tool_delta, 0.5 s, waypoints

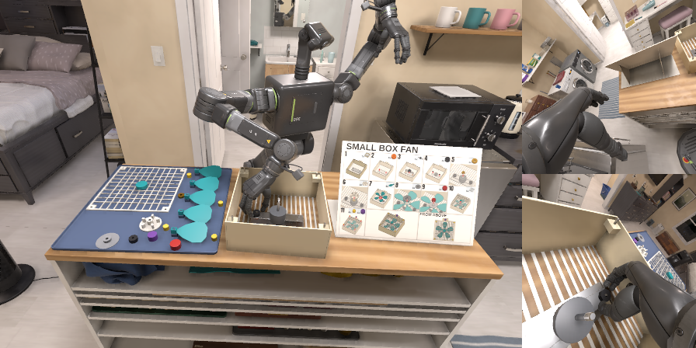R 3 601 702, 0 100 1, -88 0 -48, 30, tips 16 24 125, 23 69 126, 6 69 125, -10 40 66, -21 39 60. L 500 198 1160, 0 100 0, -39 0 92, 96, tips 15 12 123, 21 -106 124, 4 -106 125, -13 -107 122, -28 -104 102. Base. Camera 640, 2 55 84, 100 -3 0

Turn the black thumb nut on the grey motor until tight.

R499500501500500375499t500500500i500500500m500500500r500500500l500500499 L501499500500500500500 B500500500
